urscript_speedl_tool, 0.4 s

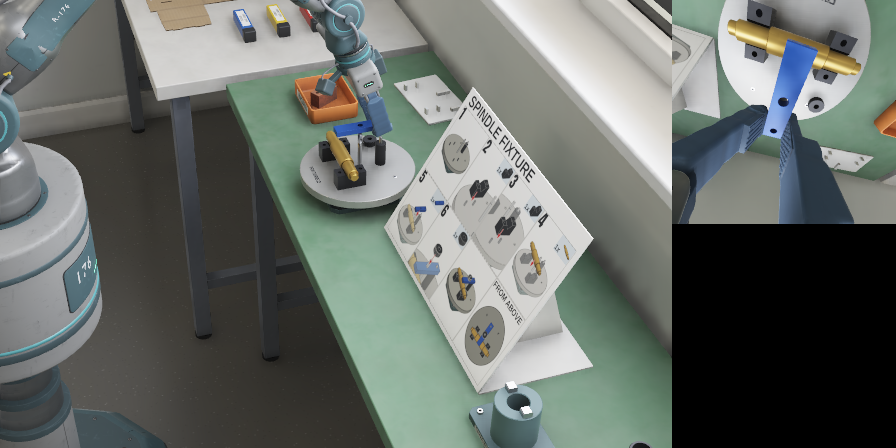R 72 1104 1712, 29 95 9, -30 0 95, 21. Base. Camera 1235, 0 62 79, 100 0 0

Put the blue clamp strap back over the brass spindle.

speedl(in_tool([0.003, 0.000, 0.010, -0.03, 0.00, -0.02]), a=5)
rq_move(254)
set_base([0.000, 0.000, 0.000])
